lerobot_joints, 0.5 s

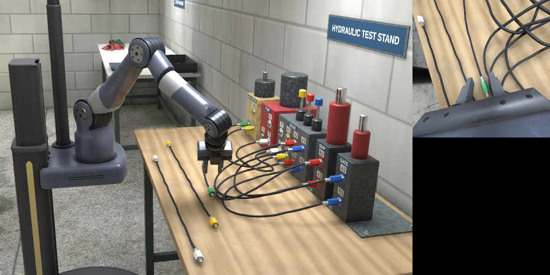R joints 49 52 67 23 82 -137, 441 -303 85, 8 50 -86, 99 -15 0, 36. Torso joints 515. Base. Camera 45 -1804 694, 23 92 -30, 97 -23 2
{"j1.pos": 48.7, "j2.pos": 52.2, "j3.pos": 66.5, "j4.pos": 23.0, "j5.pos": 82.2, "j6.pos": -137.4, "grip.pos": 33, "t1.pos": 514.7, "forward.pos": 0.0, "left.pos": 0.0, "turn_left.pos": 0.0}

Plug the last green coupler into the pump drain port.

{"j1.pos": 50.8, "j2.pos": 57.8, "j3.pos": 60.5, "j4.pos": 19.7, "j5.pos": 85.2, "j6.pos": -144.0, "grip.pos": 33, "t1.pos": 514.8, "forward.pos": 0.1, "left.pos": 0.0, "turn_left.pos": 0.0}
